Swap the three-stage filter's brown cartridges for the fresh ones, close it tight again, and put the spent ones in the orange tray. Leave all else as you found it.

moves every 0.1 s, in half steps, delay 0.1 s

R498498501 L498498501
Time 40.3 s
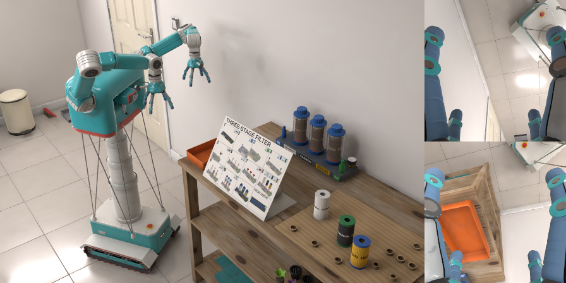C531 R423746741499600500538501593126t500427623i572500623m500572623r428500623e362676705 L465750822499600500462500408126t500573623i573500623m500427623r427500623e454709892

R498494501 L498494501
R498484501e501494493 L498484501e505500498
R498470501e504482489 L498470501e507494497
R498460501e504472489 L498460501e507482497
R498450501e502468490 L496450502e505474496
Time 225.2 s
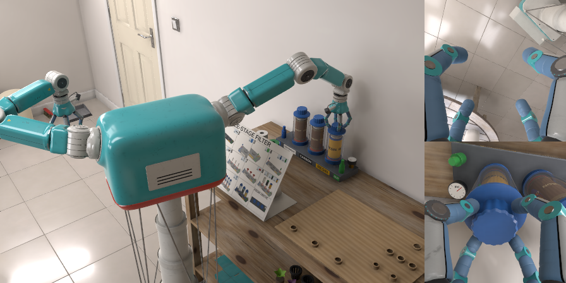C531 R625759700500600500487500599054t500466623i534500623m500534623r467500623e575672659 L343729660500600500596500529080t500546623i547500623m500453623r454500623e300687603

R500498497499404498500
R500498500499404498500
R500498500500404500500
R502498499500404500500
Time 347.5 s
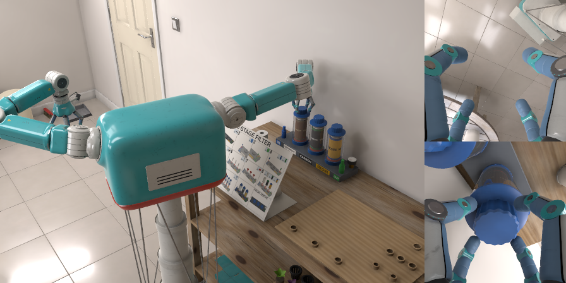C531 R594760745501600500436500577058t500465623i536500623m500536623r464500623e576697675 L343729660500600500596500529080t500546623i547500623m500453623r454500623e300687603

R500498500501546502500
Rt500504500i495500500m500495500r505500500
R502498499500500500500t500504500i495500500m500495500r505500500
R502498499500488500500t500504500i495500500m500495500r505500500
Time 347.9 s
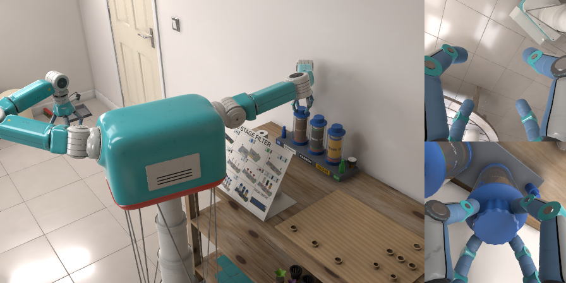C531 R594760745500600500460500592048t500469623i531500623m500531623r469500623e576697675 L343729660500600500596500529080t500546623i547500623m500453623r454500623e300687603

R500498497500466500500t500501500i497500499m500497499r503500499e503510500
R500498497500444500500t500514495i477500491m500478491r521500491
R502498499500422500500t500526487i463500478m500463478r536500478
R502496499499408498500t500527485i461500475m500461475r538500475
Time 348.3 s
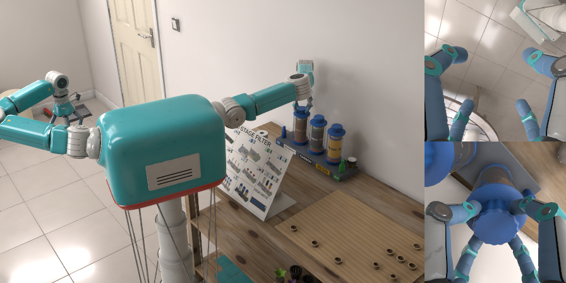C531 R594760745500600500434500575042t500472622i528500623m500528623r473500622e576698675 L343729660500600500596500529080t500546623i547500623m500453623r454500623e300687603

R502496499499402498500t500524487i464500478m500464478r535500479
R502496499500402500500t500523488i466500480m500466480r533500481
R502494499500402500500t500522489i466500481m500466481
R502496499502400499500m500467481r532500482
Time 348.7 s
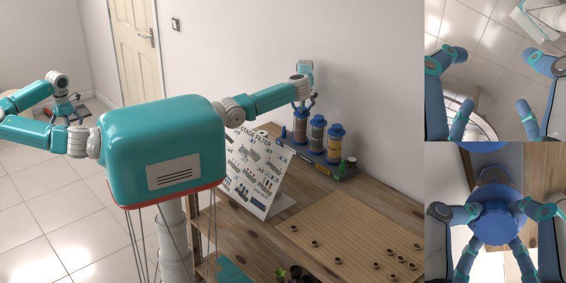C531 R594760745500600500401500512041t500473622i528500622m500527622r474500622e576699675 L343729660500600500596500529080t500546623i547500623m500453623r454500623e300687603

R502496499502402499500i467500481
R502496499500414500500t500515494i477500490m500477490r522500490
R503496498500448500500t500504499i494500499m500494499r506500499
Rt500499500i501500500m500501500r499500500
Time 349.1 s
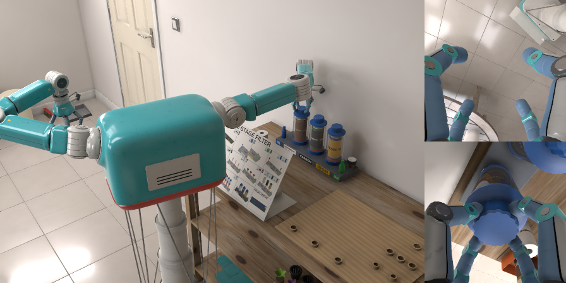C531 R594760745500600500414499448041t500473622i528500622m500528622r473500622e576699675 L343729660500600500596500529080t500546623i547500623m500453623r454500623e300687603

R502496499502502499500t500498500i502500500m500502500r498500500
R502498499500518500500t500497500i503500500m500503500r498500500
R502498499500550500500t500495500i504500500m500505500r495500500
R502498499500578500500i504500500m500505500r494500500
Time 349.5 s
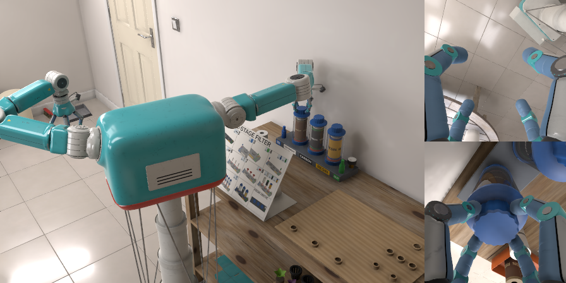C531 R594760745500600500411500455048t500470622i531500623m500531623r470500623e576699675 L343729660500600500596500529080t500546623i547500623m500453623r454500623e300687603

R499498498500588500500t500496500i504500500
R499498498500590500500t500498501e501506502
R502498499500590500500
R502498499501590502500
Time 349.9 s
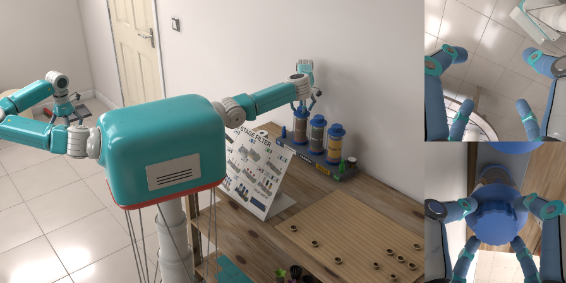C531 R594760745500600500402500519057t500465623i535500623m500536623r465500623e576699675 L343729660500600500596500529080t500546623i547500623m500453623r454500623e300687603

R500496500500590500500
R499498498500590500500
R499498498501590502500
R500498497500580500500t500506500i495500500m500495500r504500500
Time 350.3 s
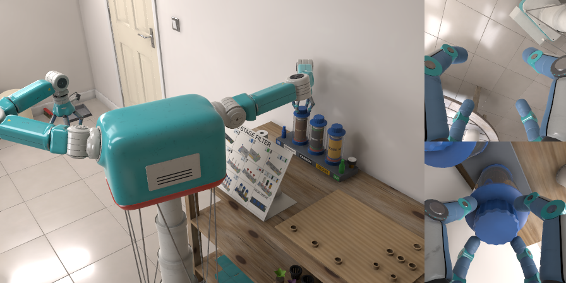C531 R594760745500600500435500576058t500465623i536500623m500536623r464500623e576698675 L343729660500600500596500529080t500546623i547500623m500453623r454500623e300687603

R502496499500546500500
R500496500500514500500t500506500m500495500r504500500
R500498500500500500500t500504500i495500500m500495500r504500500
R500498500500488500500t500501500m500495500r504500500
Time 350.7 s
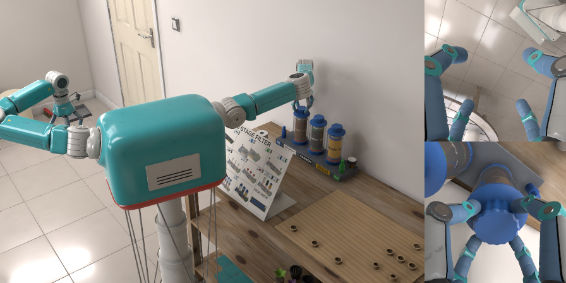C531 R594760745501600500460500592047t500470624i531500623m500531623r468500623e576698675 L343729660500600500596500529080t500546623i547500623m500453623r454500623e300687603

R502498499500466500500i501500500r504500500
R502498499500444500500t500511496i488500496m500488496r511500497
R502498499500422500500t500523490i471500487m500473487r526500488
R500498497500408500500t500529485i463500478m500464478r534500480
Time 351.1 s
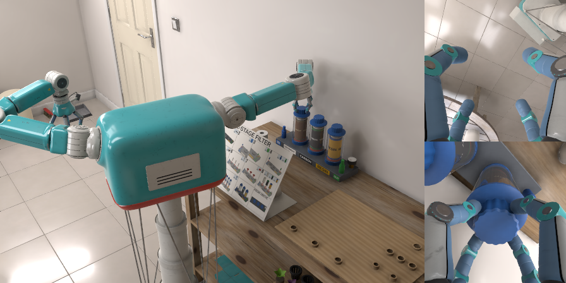C531 R594760745500600500434500575043t500472623i530500623m500528623r473500622e576698675 L343729660500600500596500529080t500546623i547500623m500453623r454500623e300687603

R500496497500402500500t500525488i466500482m500467482r529500484
R500496497500402500500t500522490i470500485m500470485r526500487
R500496497500402500500t500520491i472500487m500472486r524500489
R500496497499402498500t500519492i474500489m500474488r522500490
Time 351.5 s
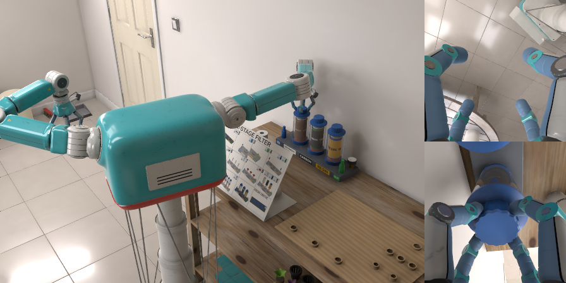C531 R594760745500600500401500511041t500473623i529500622m500528623r474500622e576698675 L343729660500600500596500529080t500546623i547500623m500453623r454500623e300687603

R500496497499402498500t500518492e500508497
R500496497500414500500t500512496i483500494m500483494r515500495
R502496496500450500500t500503499i495500499m500496499r504500499
Rt500499500i501500500m500501500r499500500
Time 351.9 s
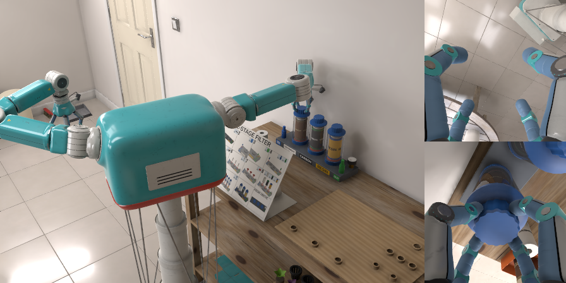C531 R594760745500600500415500448042t500473623i529500623m500528623r473500622e576699675 L343729660500600500596500529080t500546623i547500623m500453623r454500623e300687603

R503498498500500500500t500498500i502500500m500502500r498500500
R503498498500506500500t500497500i503500500m500503500r497500500
Rt500495500i505500500m500504500r496500500
Rt500495500i504500500m500505500r494500500
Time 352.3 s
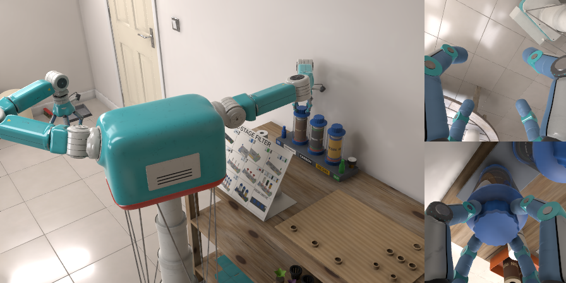C531 R594760745500600500415500448049t500469623i532500623m500532623r469500623e576699675 L343729660500600500596500529080t500546623i547500623m500453623r454500623e300687603

Rt500496500m500503500
Rm500502500
R499498498500512500500
R499498498500544500500
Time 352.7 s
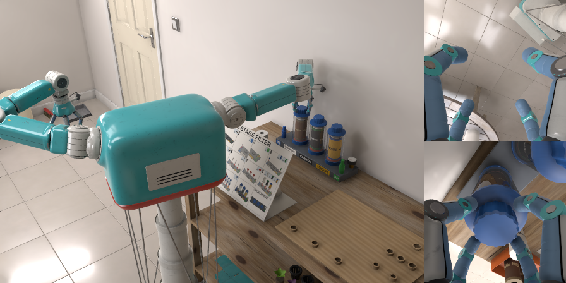C531 R594760745500600500414500449057t500465623i535500623m500535623r464500623e576699675 L343729660500600500596500529080t500546623i547500623m500453623r454500623e300687603

R500498500500574500500
R500496500503588500500
R502498499503590500500
R500498497500590500500
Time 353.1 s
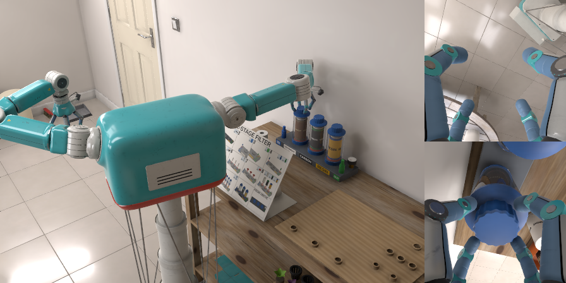C531 R594760745500600501400500502058t500465623i535500623m500536623r464500623e576698675 L343729660500600500596500529080t500546623i547500623m500453623r454500623e300687603

R500498500498590501500
R500496500500590500500
R502498499500590500500
R500498497500590500500e500502497
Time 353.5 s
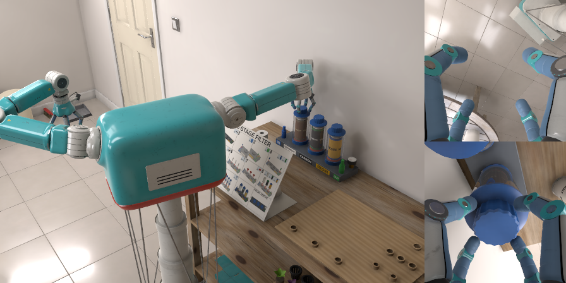C531 R594760745501600500423501564058t500465623i535500623m500536623r464500623e576697675 L343729660500600500596500529080t500546623i547500623m500453623r454500623e300687603

R499498498501578502500t500505500i495500500m500495500r504500500
R502498499500546500500
Rt500505500i495500500m500495500r504500500
R500498500500498500500t500505500i495500500m500495500r504500500
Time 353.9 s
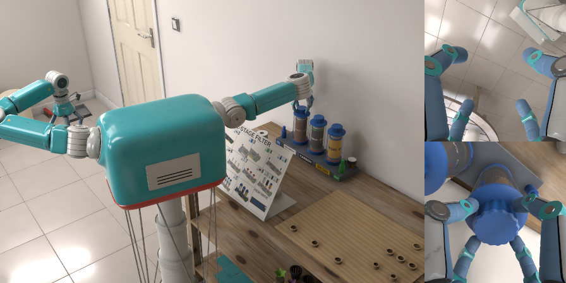C531 R594760745501600500460500592050t500469623i532500623m500532623r467500623e576698675 L343729660500600500596500529080t500546623i547500623m500453623r454500623e300687603

R499498498501486502500m500495500r504500500
R500498497500466500500t500501500i501500500r504500501
R502498499500444500500t500504499i496500499m500496499r502500500
R502498499500424500500t500516493i478500491m500478490r519500492
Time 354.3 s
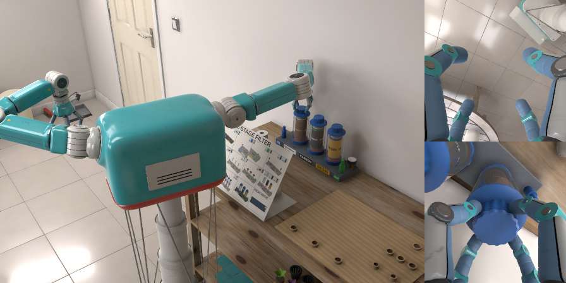C531 R594760745500600500444500583045t500471624i531500623m500529624r471500623e576698675 L343729660500600500596500529080t500546623i547500623m500453623r454500623e300687603

R502496499500410500500t500525488i465500482m500466481r532500483
R502496499500404500500i468500483m500467482r529500484
R502496499500402500500t500521491i471500486m500470485r526500488
R502496499502400499500t500519492i473500488m500472487r524500489
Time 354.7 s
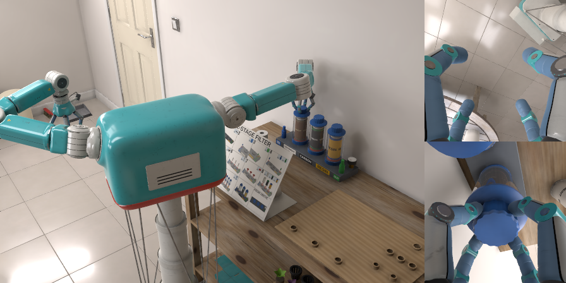C531 R594760745500600500404500530041t500473623i528500623m500528623r473500622e576698675 L343729660500600500596500529080t500546623i547500623m500453623r454500623e300687603

R502496499502402499500t500518492i474500488m500474488r523500490
R502496499500402500500i475500489r522500491
R502496499500414500500t500512496i483500494m500483494r515500495e500508497
R502496499502450499500t500503499i496500499m500496499r504500499
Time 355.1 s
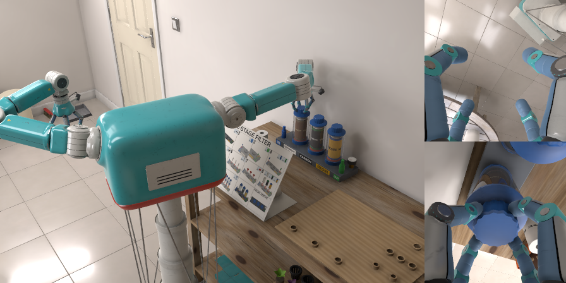C531 R594760745500600500409500458041t500473623i528500623m500528623r473500622e576699675 L343729660500600500596500529080t500546623i547500623m500453623r454500623e300687603

Rt500499500i501500500m500501500r499500500
R502498499500500500500t500498500i502500500m500502500r498500500
R502498499500516500500t500497500i503500500m500503500r497500500
R502498499500548500500t500495500i505500500m500504500r495500500
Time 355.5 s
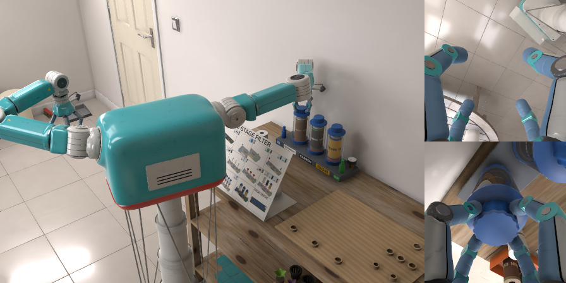C531 R594759745500600500415500448047t500471623i530500623m500531623r470500623e576699675 L343729660500600500596500529080t500546623i547500623m500453623r454500623e300687603

R500498497500576500500t500495500i505500500m500505500r495500500
R499498498500588500500t500496500
R499498498500590500500m500502500
R500496500501590502500r499500500
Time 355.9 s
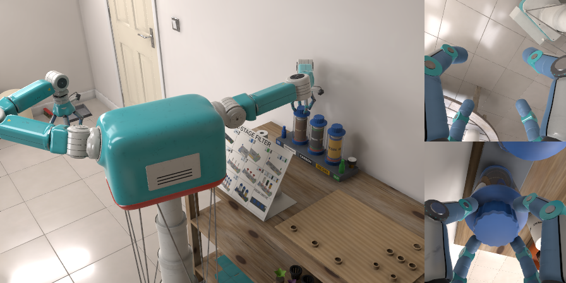C531 R594760745501600500400501502057t500465623i535500623m500535623r466500623e576698675 L343729660500600500596500529080t500546623i547500623m500453623r454500623e300687603

R500496500501588502500r499500500
R502498499500590500500
R502498499498590501500
R500498500501588502500e501506502
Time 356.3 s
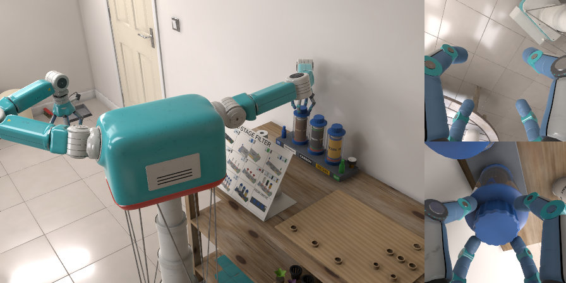C531 R594759745501600500423500564057t500465623i535500623m500536623r465500623e576697675 L343729660500600500596500529080t500546623i547500623m500453623r454500623e300687603

R499498498500578500500t500505500i495500500m500495500r504500500
R500498497500546500500
Rt500505500i495500500m500495500r505500500
R502498499500500500500t500505500i495500500m500495500r504500500
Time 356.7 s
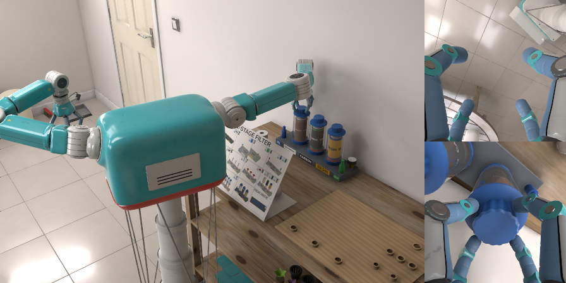C531 R594759745500600500459500591049t500469623i532500623m500532623r468500623e576698675 L343729660500600500596500529080t500546623i547500623m500453623r454500623e300687603

R502498499500488500500i496500500m500496500r504500500
R500498500500466500500t500502499i496500499m500496499r503500499
R500496500500444500500t500515494i478500491m500478491r521500492
R502498499500424500500t500526487i465500480m500465480r533500482
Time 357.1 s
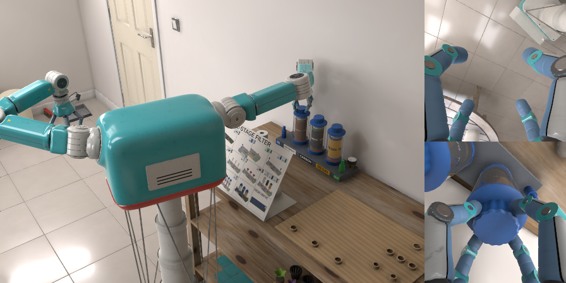C531 R594759745500600500444500583044t500471623i530500623m500529623r472500622e576698675 L343729660500600500596500529080t500546623i547500623m500453623r454500623e300687603

R502496499500410500500i465500480m500466480r532500482
R502496499500404500500t500523489i468500483m500469483r529500485
R502496499500402500500t500521490i470500485m500471485r527500486
R502496499502402499500t500520491i472500486m500472486r526500488
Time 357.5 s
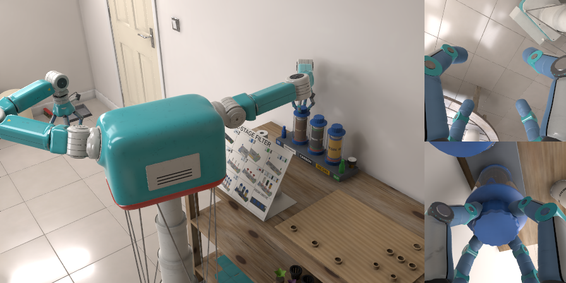C531 R594759745500600500404500529041t500473622i528500622m500527622r474500622e576698675 L343729660500600500596500529080t500546623i547500623m500453623r454500623e300687603

R502496499502402499500t500519491m500473486r525500488
R502496499500402500500i473500487m500473487
R502496499499414498500t500513495i481500493m500482493r517500493
R503496498500450500500t500503499i495500499m500495499r504500499
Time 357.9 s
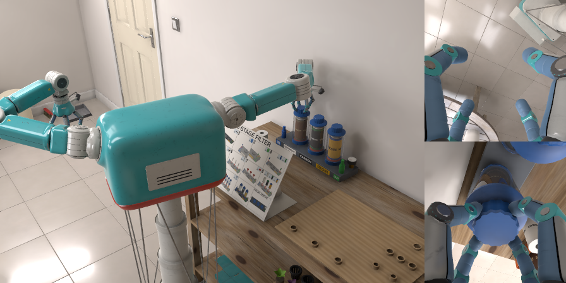C531 R594759745500600500409500458041t500473622i528500622m500527623r474500622e576699675 L343729660500600500596500529080t500546623i547500623m500453623r454500623e300687603

Rt500499500i501500500m500501500r499500500
R502498499502502499500t500498500i502500500m500502500r498500500
R502498499502518499500t500497500i503500500m500503500r497500500
R502498499500548500500t500495500i505500500m500505500r495500500e500506497
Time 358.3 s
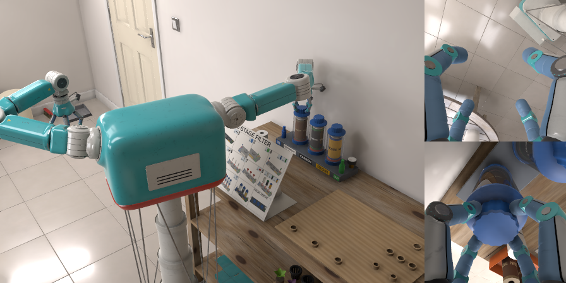C531 R594759745500600500415500448046t500471623i530500623m500530623r471500622e576698675 L343729660500600500596500529080t500546623i547500623m500453623r454500623e300687603

R502498499498576501500t500495500m500506500r495500500
R502498499500588500500t500496500m500504500
R499498498500590500500i502500500r497500500
R499498498500588500500
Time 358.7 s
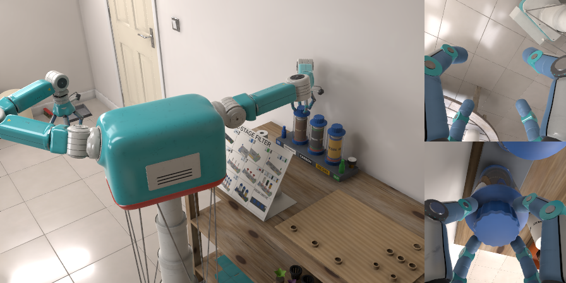C531 R594759745500600500400500501057t500465623i535500623m500535623r466500623e576698675 L343729660500600500596500529080t500546623i547500623m500453623r454500623e300687603

R500498500500588500500r499500501
R500498500501588502500
R502496499501590502500
R500496497500590500500
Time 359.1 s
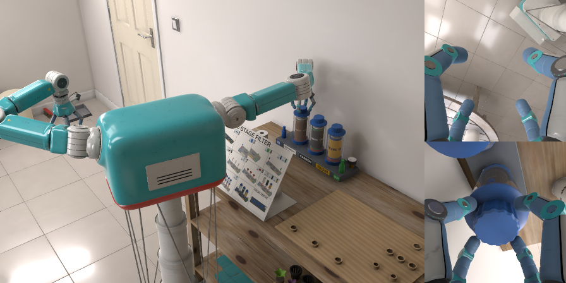C531 R594759745500600500423500563058t500465623i535500623m500536623r464500623e576697675 L343729660500600500596500529080t500546623i547500623m500453623r454500623e300687603

R499496498500578500500t500504500i495500500m500495500r505500500
R500498500500544500500
Rt500504500m500495500r506500500
Rt500504500i495500500m500495500r506500500
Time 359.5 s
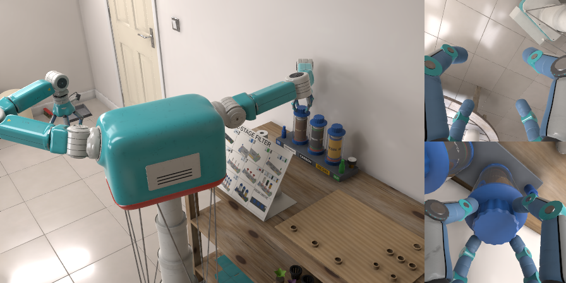C531 R594759745501600500458500591050t500468623i532500623m500532623r468500623e576697675 L343729660500600500596500529080t500546623i547500623m500453623r454500623e300687603

R500498497500488500500t500504500i495500500m500495500
R500498497500466500500t500501500i497500499m500497499r503500499
R502498499500444500500t500514495i478500491m500478491r522500490
R502498499500424500500t500525487i464500479m500464478r537500477
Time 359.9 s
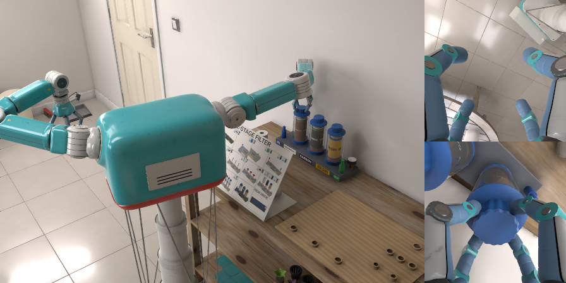C531 R594759745500600500443500582045t500471623i530500623m500529623r472500623e576697675 L343729660500600500596500529080t500546623i547500623m500453623r454500623e300687603

R502496499500408500500t500527485i462500476m500462476r538500475e502510499
R500496497500404500500t500524488i464500479m500465479r535500479
R500496497500402500500i465500480r534500480
R502496499500402500500t500523489m500466480
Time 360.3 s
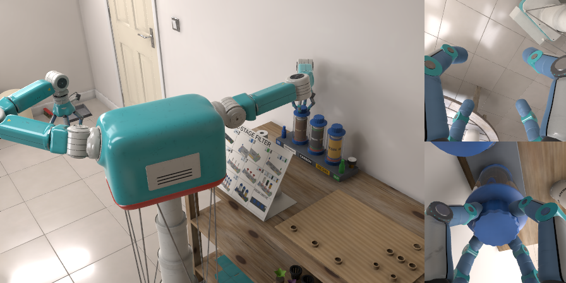C531 R594759745500600500404500528041t500473622i528500622m500527622r474500622e576698675 L343729660500600500596500529080t500546623i547500623m500453623r454500623e300687603

R502496499500404500500
R503496498502404499500i466500481
R503496498502416499500
R503496498499452498500
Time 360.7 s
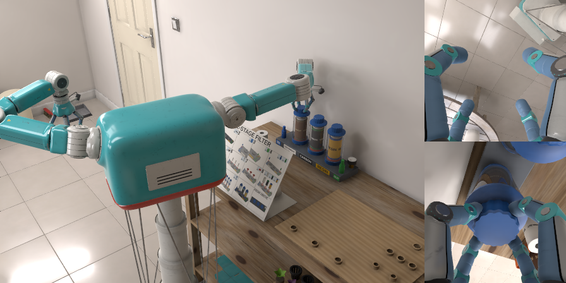C531 R594759745500600500409500458041t500473622i528500622m500527622r474500622e576699675 L343729660500600500596500529080t500546623i547500623m500453623r454500623e300687603

hold
R503496498500498500500
hold
hold
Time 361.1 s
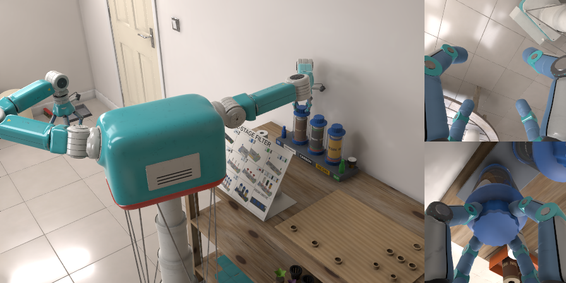C531 R594759745500600500416500446041t500473622i528500622m500527622r474500622e576699675 L343729660500600500596500529080t500546623i547500623m500453623r454500623e300687603

Rt500515494i476500490m500476490r523500490
Rt500504499i494500499m500494499r506500499
Rt500499500i501500500m500501500r499500500
R503498498502512499500t500498500i502500500m500502500r498500500
R503498498500542500500t500497499i503500499m500503499r498500499
